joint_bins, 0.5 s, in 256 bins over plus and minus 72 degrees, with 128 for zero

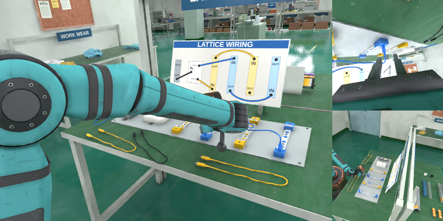R joints 30 10 108 68 56 -104, 779 -218 78, 69 49 -54, -58 81 0, 32. Camera -28 -393 503, 85 36 -39, 35 -93 -9

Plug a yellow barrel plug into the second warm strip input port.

132 132 115 110 162 119 84
